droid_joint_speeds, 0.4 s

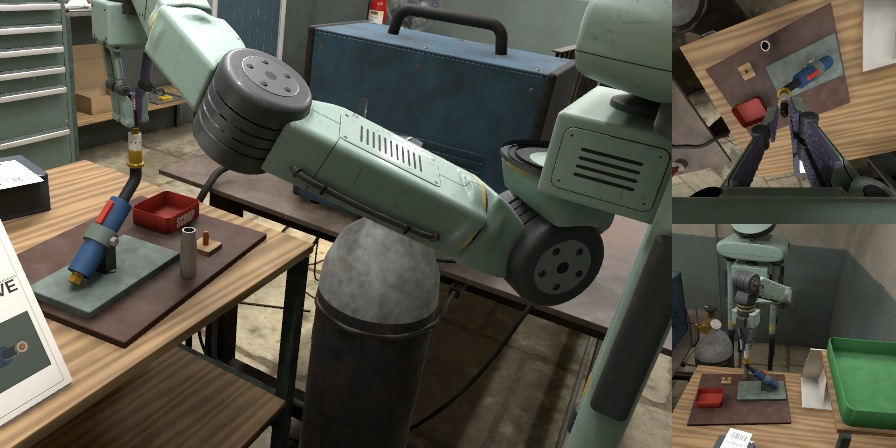R joints -45 109 71 66 79 115 167, 791 97 252, 0 0 -100, 25 97 0, 15. Torso joints 613. Camera 126 675 502, 43 -80 -42, -84 -52 12

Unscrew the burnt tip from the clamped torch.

[0.00, 0.01, 0.02, 0.00, -0.01, -0.01, -0.26, 0.94, 0.000]
